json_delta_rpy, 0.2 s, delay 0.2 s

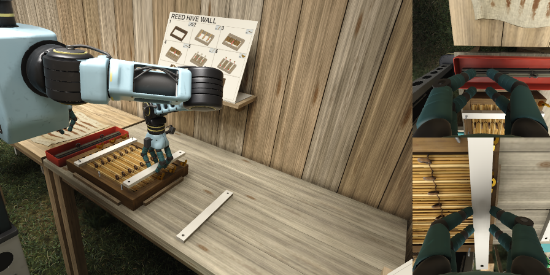R 383 -156 97, 0 -1 -100, 2 -100 1, 24, tips 19 -19 130, 19 20 131, -19 20 131, -19 -19 130. L 295 299 125, 0 0 -100, 100 2 0, 16, tips 19 16 131, 19 -16 131, -19 -16 131, -19 16 131. Base. Camera -219 -768 633, 74 50 -44, 59 -81 7

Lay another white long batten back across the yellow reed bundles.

{"right": {"position": {"x": -0.8, "y": 35.6, "z": -1.2}, "grip": 0.08}, "left": {"position": {"x": 0.1, "y": 0.4, "z": -0.2}}}
